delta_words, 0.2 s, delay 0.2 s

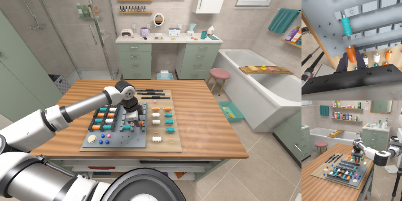R -67 497 341, 16 99 0, 0 0 100, 24. Base. Camera 589, 0 70 71, 100 0 0

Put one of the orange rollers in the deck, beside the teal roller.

R left 4 down 13 away 1 tipaway 0 close 24
